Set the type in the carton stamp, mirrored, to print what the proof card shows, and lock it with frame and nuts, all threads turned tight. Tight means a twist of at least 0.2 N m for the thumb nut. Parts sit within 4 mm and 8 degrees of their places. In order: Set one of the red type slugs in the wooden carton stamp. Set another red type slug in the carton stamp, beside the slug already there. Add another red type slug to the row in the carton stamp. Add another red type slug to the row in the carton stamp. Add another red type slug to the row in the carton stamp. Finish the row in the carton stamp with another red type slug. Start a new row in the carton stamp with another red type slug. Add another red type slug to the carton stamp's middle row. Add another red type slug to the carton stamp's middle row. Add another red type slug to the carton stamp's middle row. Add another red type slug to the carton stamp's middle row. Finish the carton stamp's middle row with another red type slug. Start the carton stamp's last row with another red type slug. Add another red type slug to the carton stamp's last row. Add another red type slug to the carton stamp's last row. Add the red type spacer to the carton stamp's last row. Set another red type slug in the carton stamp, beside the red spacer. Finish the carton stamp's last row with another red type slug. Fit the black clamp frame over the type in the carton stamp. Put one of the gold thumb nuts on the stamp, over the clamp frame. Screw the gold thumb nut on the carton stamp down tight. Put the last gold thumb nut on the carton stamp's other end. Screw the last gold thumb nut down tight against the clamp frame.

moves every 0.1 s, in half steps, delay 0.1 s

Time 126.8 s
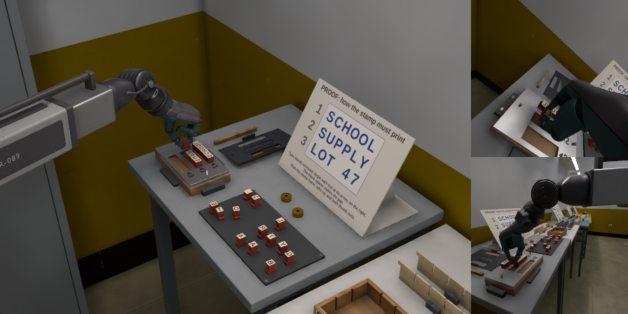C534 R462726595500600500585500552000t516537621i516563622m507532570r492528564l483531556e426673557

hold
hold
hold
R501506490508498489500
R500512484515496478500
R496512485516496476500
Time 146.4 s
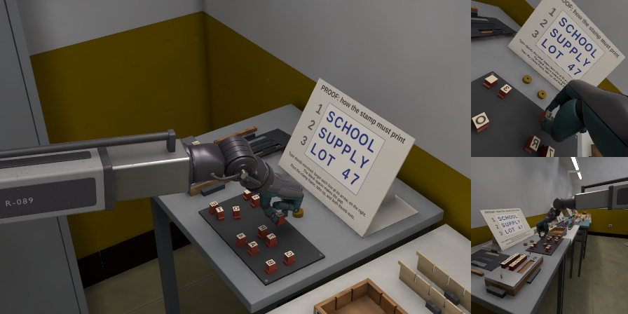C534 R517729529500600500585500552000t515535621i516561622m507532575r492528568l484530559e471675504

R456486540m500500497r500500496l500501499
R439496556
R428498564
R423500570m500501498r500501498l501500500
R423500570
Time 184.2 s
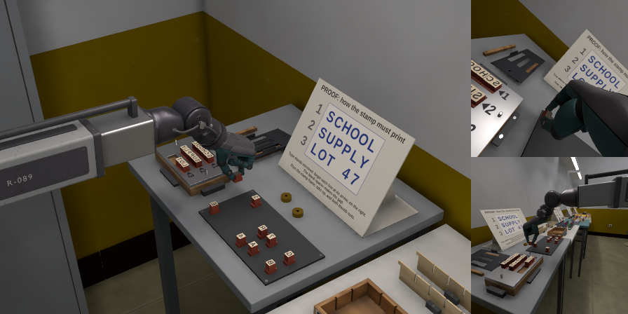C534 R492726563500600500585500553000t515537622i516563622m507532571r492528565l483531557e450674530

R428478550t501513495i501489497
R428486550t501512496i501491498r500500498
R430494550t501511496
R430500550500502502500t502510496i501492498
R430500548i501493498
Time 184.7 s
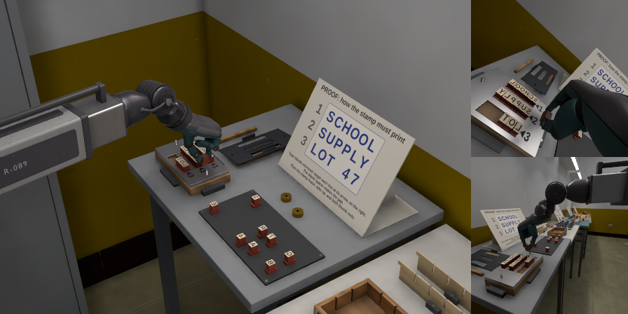C534 R473722576500600500585499553000t515536622i516562622m507532570r492529564l483531557e434671541

R437500543
R448500535
R466504523t501512495i501491498
R480508513
R493520505t501513495i501490498
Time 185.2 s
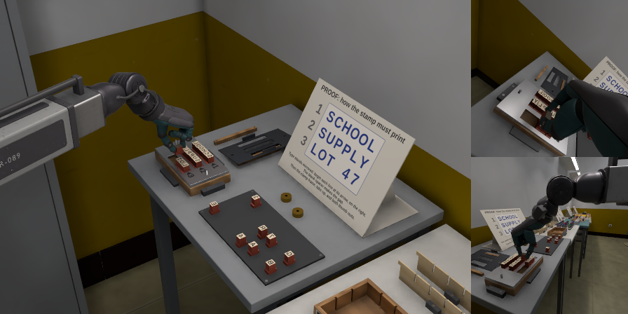C534 R458723587500600500585500552000t516536622i516562622m507532570r492529564l483531557e421671549

R500532502t502514495i502487497
R502526500i502486497
R502510498t502515494
Rt502514494i502488497
Rt501513495i501490498
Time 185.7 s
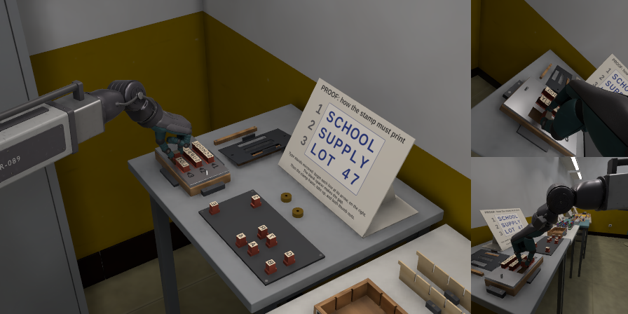C534 R457728588500600500585500553000t515536622i516562622m507532570r492529564l483531557e420675550

R502500498500500498500t501512496i501491498
R503504494506494489500
R501508490513486480500i501492498
R500508488516488476500
R497508492513496478500t501511496
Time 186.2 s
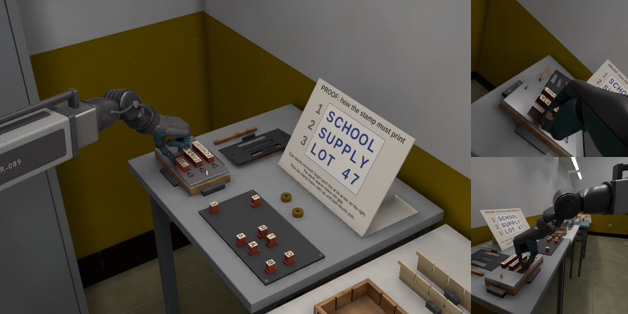C534 R457729587509599506581489557000t515536622i516562622m507532570r492529564l483531557e418677546

R497508495508500485500
R497506495503500496500i501493498
R503504496497500510500
R508504501489500519500t502512496i502490498
R512504504485500522500t502513495i502486497
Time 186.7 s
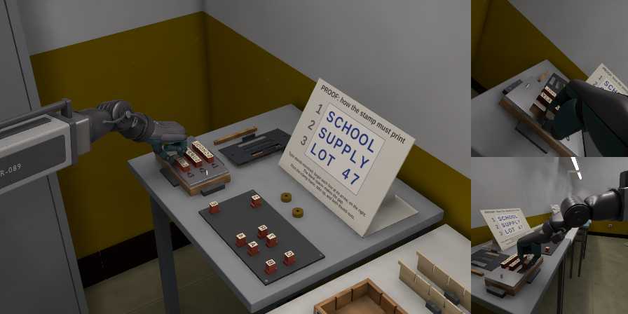C534 R457730586513599509580484557000t515537622i516564622m507532570r492529564l483531557e414681542

R511504506484500524500t502514494
R510504503491500517500i502486496
R506502501497500508500i502487497
Ri502489497
Rt501515494i502487497
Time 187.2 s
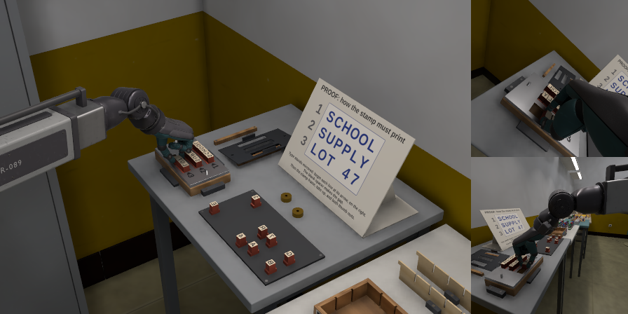C534 R458731586500600500581500558000t516537622i516563622m507532570r492529564l483531557e422677547

Rt501512496i502489498
Rt500504498i500496499r500500499
R502500498t500499500i500501500r500500501l501500500
Rr499500500l500500499
Ri500501500r500500499l499500500
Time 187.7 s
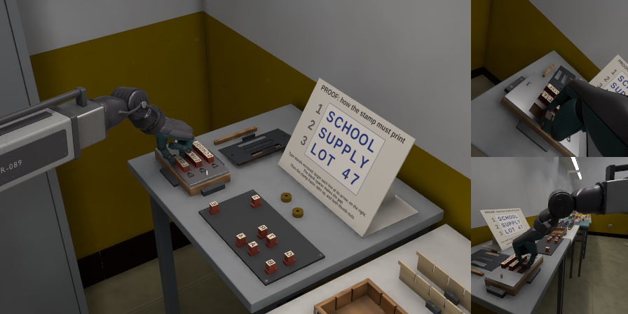C534 R458731586500600500581500558000t516535622i516563622m507532570r492529565l483531556e422677548

Rt500499500i500501500r500500499l500500501
R500500498t500497500i499503500l500500501
Rt500491500i499507500m500500503r500500503l500500502
R499500496t499488500i499507500m500502506r500501507l501499506
R497500493t499493500i500504500m500501507r500501505l501499508
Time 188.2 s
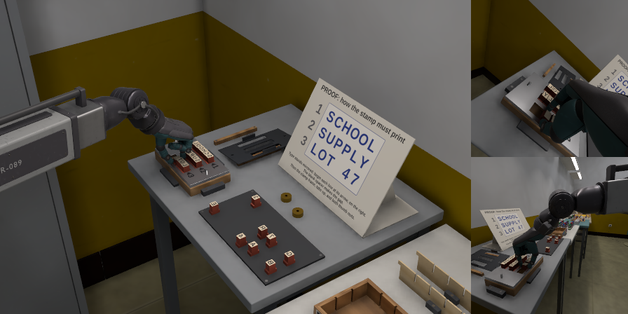C534 R457731586500600501581500558006t516530622i515569623m507533572r492529566l482531557e421677547

R497500495i500501500m500502511r499501507l500501506
Ri500499500r499502506l500501504
R500500498m499503505r499502506
Rm499501503r500501503l500501502
R502500498m500501503r500500502l500501505
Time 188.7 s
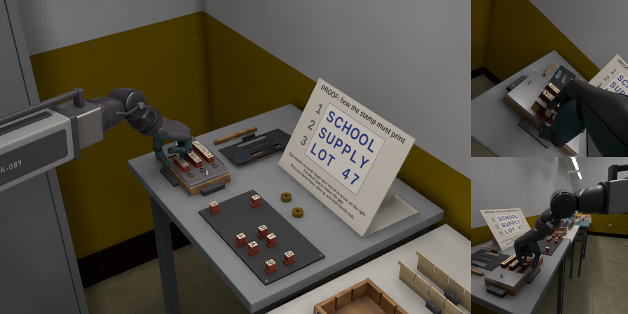C534 R456731585500600501581500558013t515525622i515570623m506536584r491531576l483531565e421677547

Rr500500501
R502492498l500501504
R502484498
R502476498
R504472499
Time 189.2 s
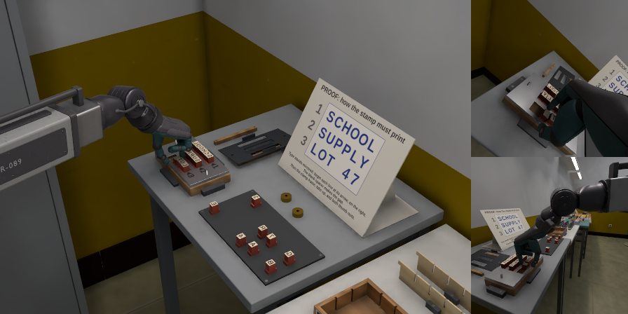C534 R456729585500600500581500558013t515525622i515570623m507536586r491531579l482532570e420676546

R510478485
R521486469t500501500i500498500
R535494442i500496500
R548498420t500505499i501492499m500500499r500499498l500500499
R554500409t500502500i500499500m500500501r500500499l500500501
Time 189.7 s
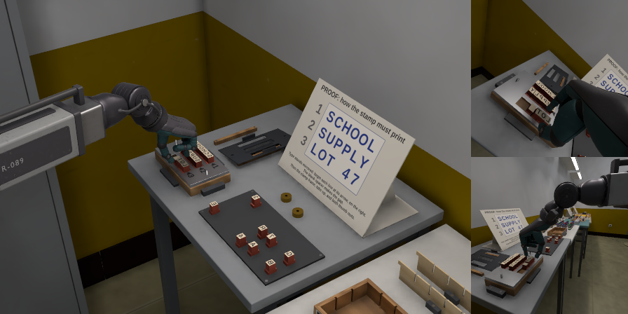C534 R461725577500600501581500558011t515526622i515567623m507536586r491531579l482532570e423672541

R556500407500502500500
R556500409m500500501
R556500409498502500500
R556500407i500501500
R556500407498502500500
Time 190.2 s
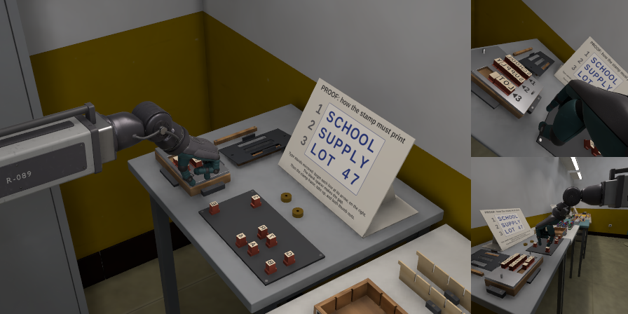C534 R475725553500600501582500557009t515527622i515567623m507536587r491532578l482532570e433672521

R556500407
R556500409500502498500
R556500409
R556502409498502500500
R550510420
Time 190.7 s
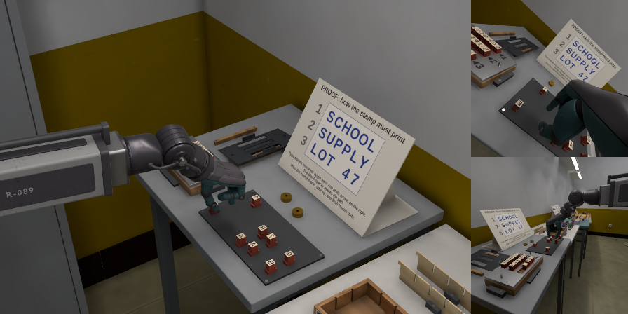C534 R489725529500600501583499556009t515527622i515567623m507536587r491532578l482532570e444672502

R540518437498502500500
R526524459
R516524476
R508518489
hold
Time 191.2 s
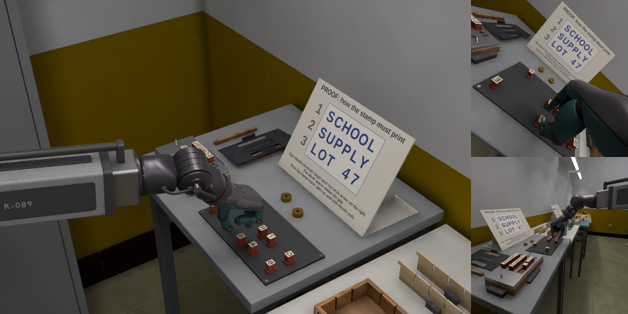C534 R497730516500600500583500555009t515527622i515567623m507536587r491532578l482532570e452676491

hold
hold
R500516500
R500530500500502500500
R500530500
R500518500
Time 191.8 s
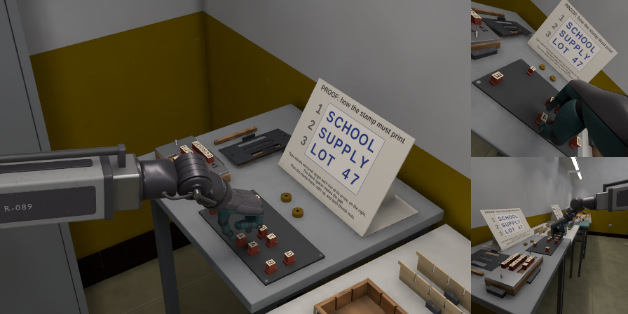C534 R497733516500600500584500555009t515527622i515567623m507536587r491532578l482532570e452679491

R500510500
Rt500501501i500497500
R502502500t500504500i501494499
R502502500t500505500
Rt500505500
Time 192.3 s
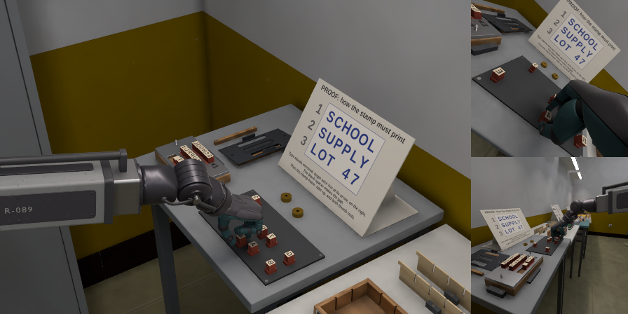C534 R496736516500600500584500555007t515528622i515565623m507536587r491532578l482532570e452681491

Rt500504500i500502500
Rt500504500i500501500
Ri500497500
Rt500504498i500501500m500500499l501500500
Rt501509496i501495499m500498496r500499496l501500497
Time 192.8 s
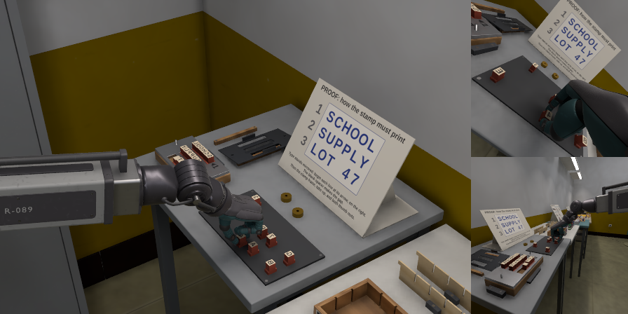C534 R496736516500600500584500555001t515534622i516563622m507536587r491532578l482532570e452681491

Rt501514494i501490497l501499496
Rt501511496m500498496r500499496l502499496
Rt501511496i502487497m500498496r500499496l502499496
R502498498m500498496r500499496l501500496
R502488498i502488497m500499496r500499496l501499496
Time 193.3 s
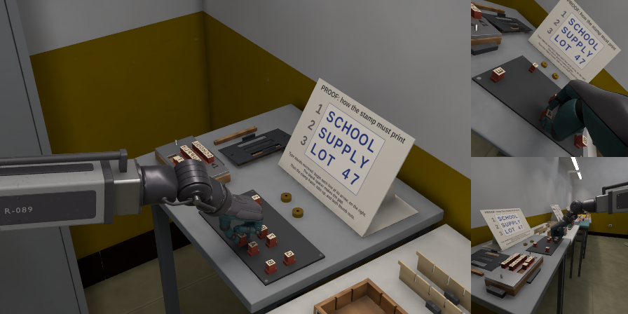C534 R496736516500600500584500555000t515537621i516563622m507533581r491530574l484531564e452681491

R502474500m500499496r500499496l501499496
R499460508m500499496r500499496l501500496
R497454520m500499496r500499496l500500498
R492468541m500499496r500499496l500501498
R487486563m500500496r500500496
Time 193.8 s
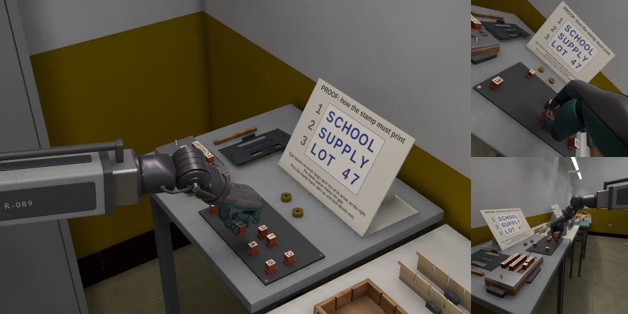C534 R496728518500600500584500555000t515537621i516563622m507532576r492529569l484530559e451675493

R482496584
R476498597m500500497r500500497
R471500603502502500500
R467500602
R461498597m500501499r500500497
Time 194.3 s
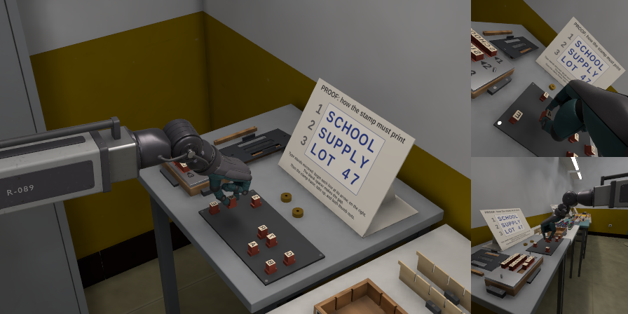C534 R490726543500600500584500554000t515537621i516563622m507532571r492528566l484531557e445674515

R456494595
R450484590
R447474587500502502500
R441476584
R437488582
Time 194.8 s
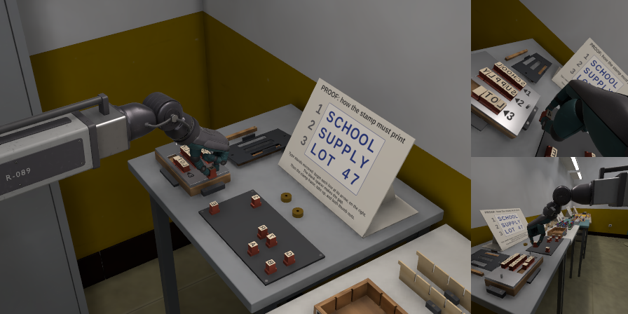C534 R478723565500600500585500553000t515537621i516563622m507533570r492528565l483531557e437671531

R432496577502500500500
R430498575
R436500563t502510497
R448500553
R465504533
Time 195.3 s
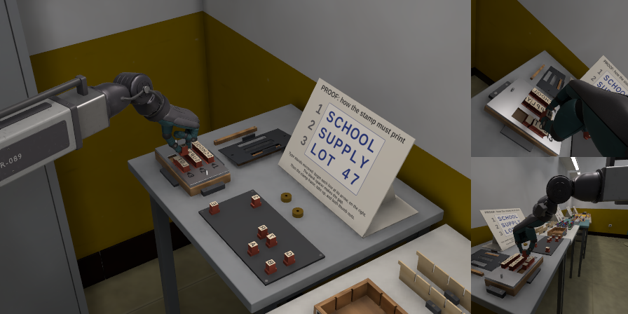C534 R461721585501600500585500553000t515537621i516563622m507533570r492528565l483531557e423670548

R481508517
R493522507
R500532502
R502524500
R502508498
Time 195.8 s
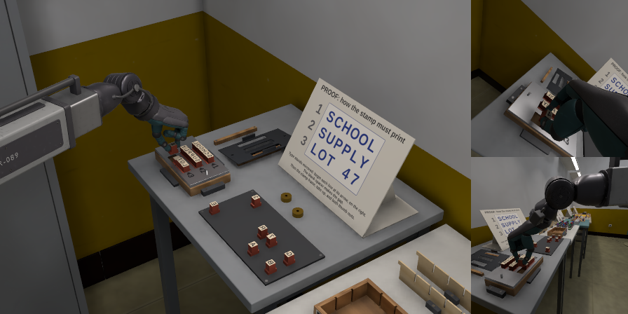C534 R455726590500600500585500553000t516536621i516562622m507533570r492528565l483531557e419673552

hold
hold
R503506492508498489500
R502512488515496478500
R498512488518496476500
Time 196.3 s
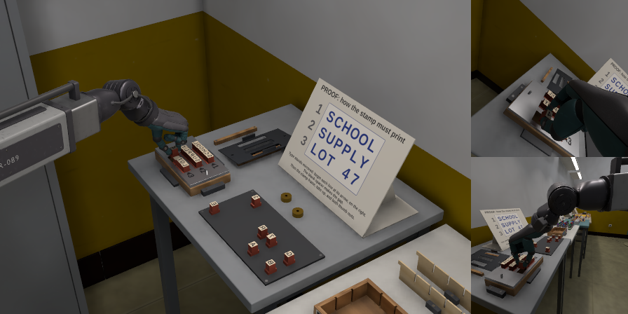C534 R455727590505600504584494554000t516536621i516562622m507533570r492528565l483531557e418675551

R495510491515498480500
R495508493508500487500
R495506495503500496500
R502504498495500509500
R508506501487500520500
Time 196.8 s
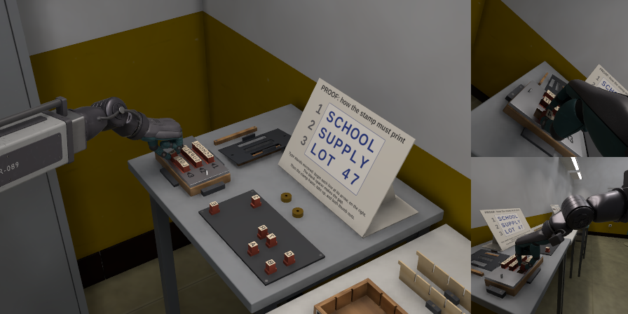C534 R454729588517598512582480554000t516538621i516564622m507533570r492528565l483531557e411681544

R512508504484500526500t500508497i502486497
R511510506486500524500
R508504503492500515500
hold
hold
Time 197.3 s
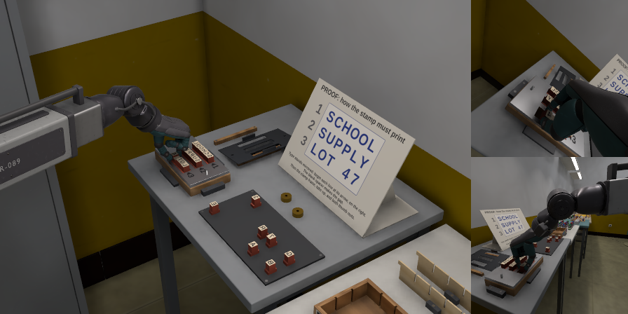C534 R456731589500600502584499555000t516536621i516562622m507533570r492528565l483531557e419678550

Rt500508497i501491498l500500501
R500498498t500503499i500497499r500500499l500500501
Rt500499500i500501500r500500501l501500500
Rr500500501l501500500
R502500498t500499500r500500499
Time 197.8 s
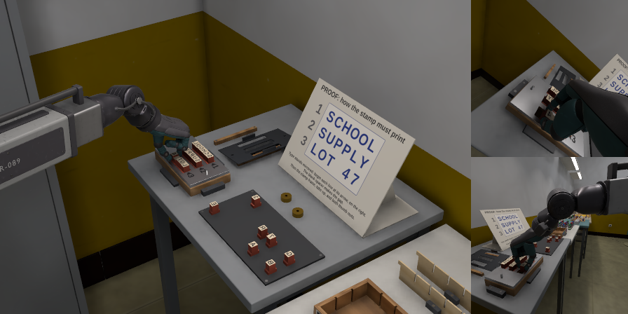C534 R455731589500600501584499555000t516535622i516564622m507533570r492528565l483531557e419677550

Rt500499500i500501500r500500499
R500500498t500497500i500502500
R499500496t500492500i499507501m500500504r500500503l500499503
R499500496t500491500m500501505r499501506l499500508
R499500496m500502511l499500507
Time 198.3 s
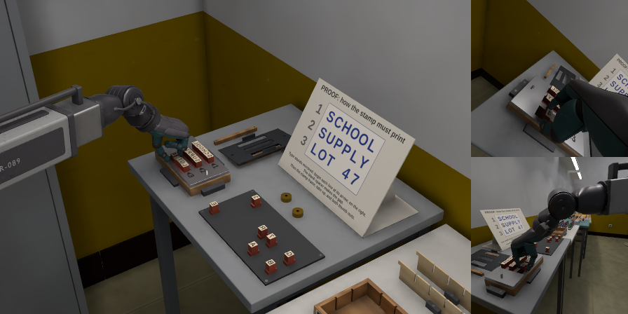C534 R455731589500600501584499555006t515530622i515569623m507533572r492528567l483530558e419677550

R500500498i500499500m500501506l499502510
Rm500501504r500501503
Rm499501503r500501503
Rr500501503l500501503
R502498498m500501503r500501503
R502492498m500501503l500501502
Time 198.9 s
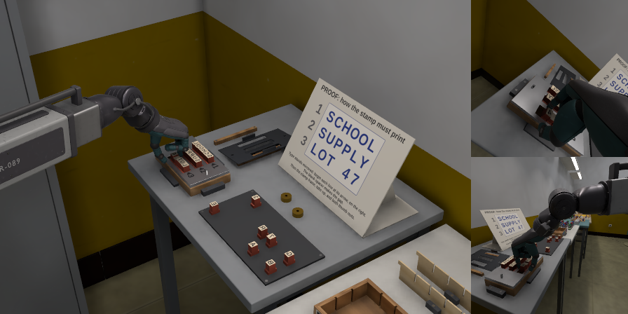C534 R455731588500600501584499555012t515525622i515570623m506535582r492531576l482532569e419677549

R502484498m500501503
R502476500m500501503l501500501
R505470497
R513478484
R527488470t500501501i500498500
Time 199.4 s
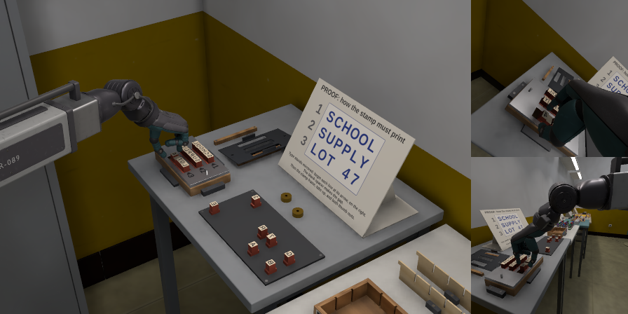C534 R455726588500600501584499555013t515525622i515570623m506536586r492531578l482532570e419674549

R546496446t500501500i500495500
R561500426t500506499i501491499m500499498r500500498l501500499
R569500415t500502500i499500500m500500501r499500500l500500501
R569500413498500500500i500503500
R569500415
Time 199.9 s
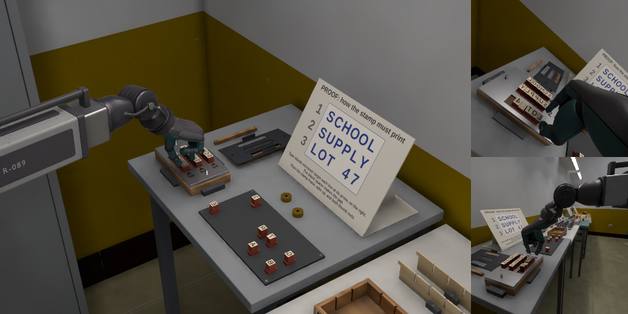C534 R467725573499600502584500555006t515529621i516563622m506536585r492531577l482532570e428672537

R569500415498502500500
R571500413
R571500415
R569500415
R569500415
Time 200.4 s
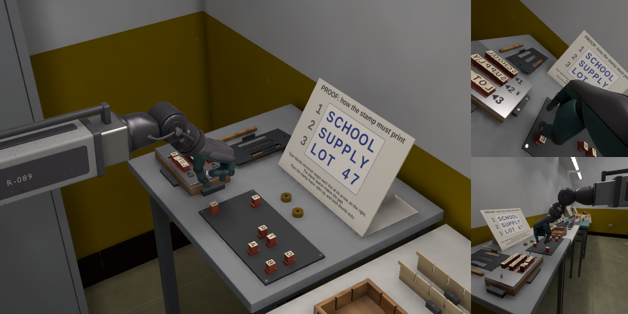C534 R486725549499600501584500554009t515528622i516568623m506536587r491531578l481532571e445672516

R569500415
R569500415498502498500
R569500415
R567502417
R559510428
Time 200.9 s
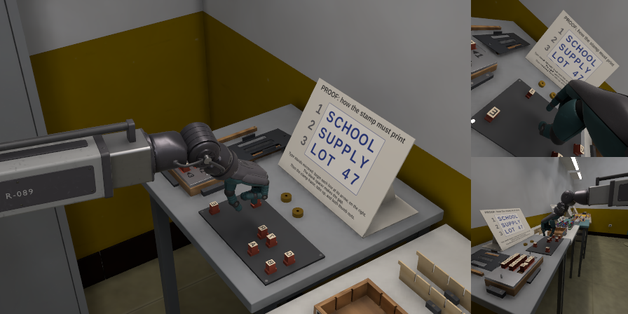C534 R502725529500600500584500554009t515528622i516568623m506536587r491531578l481532571e457672502

R547520442
R532526462
R519526479
R507516491
R502506498
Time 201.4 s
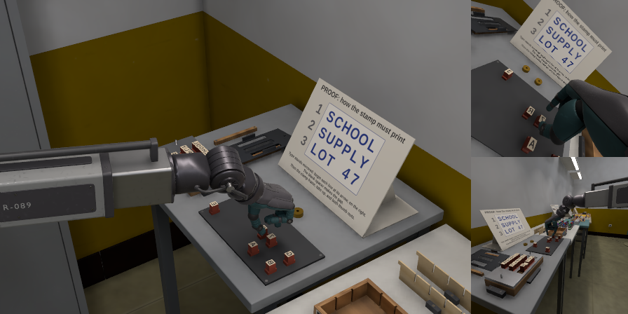C534 R512729516500600500585500553009t515528622i516568623m506536587r491531578l481532571e467676492

hold
hold
R502516500500502500500
R502530500
R502528500
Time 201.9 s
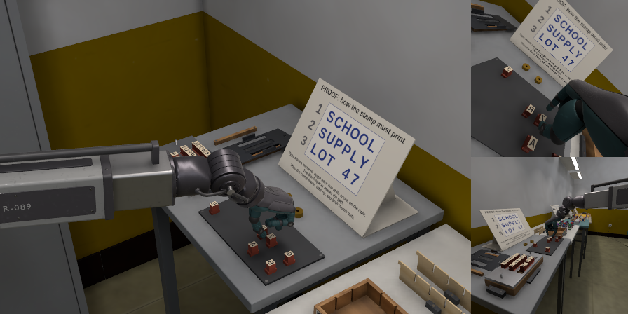C534 R513731515500600500585500553009t515528622i516568623m506536587r491531578l481532571e467678492

R500518500
R500508500
R502504500t500502500i500502500
R502502500t500505500i500499500
R502502500t500505500i500495500
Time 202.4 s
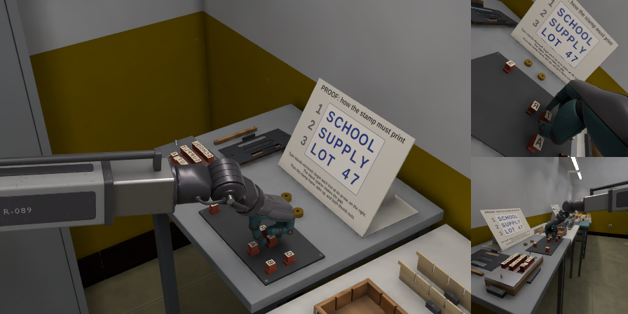C534 R513736515500600500585500553009t515528622i516568623m506536587r491531578l481532571e467682492

Rt499505500i500492499
Rt500504500i501493499
Rt500504499i500499500m500500499r500500499l501500499
Rt501510496i500496499m500499496r501499496l501500497
Rt502515494i502489497m500498496l502499496
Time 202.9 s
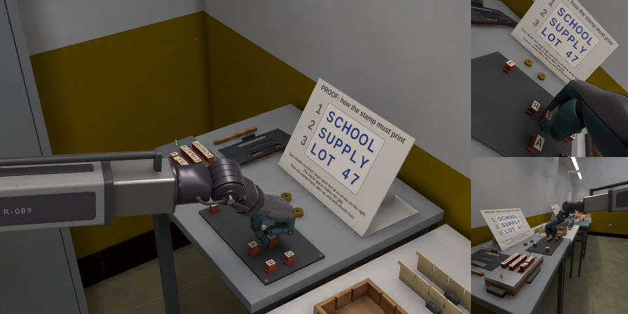C534 R513736515500600500585500553000t515534622i516563622m506536587r491531578l482532570e467682492

Rt501512495i502488497m500498496r500499496l502500496
Ri502487497m500498496r500499496l502500496
Rm500498496r500499496l502500496
Rt501510496m500499496r500499496l501499496
R500498500m500499496r500499496l501499496
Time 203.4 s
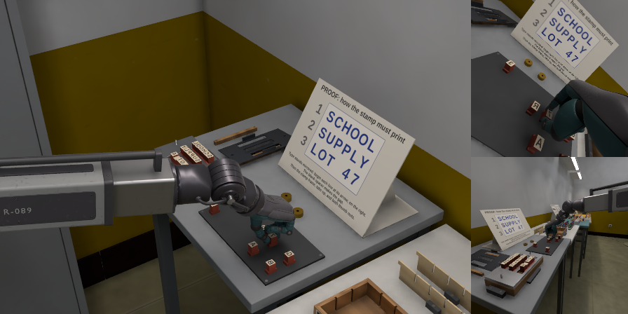C534 R513736515500600500585500553000t515537621i516563622m507533581r492530573l483531564e467682492

R500488500m500499496r500499496l500499496
R500474500m500499496r500499496
R499460506m500499496r500499496l500500498
R494456515
R483468532m500500497r500500497l500501499
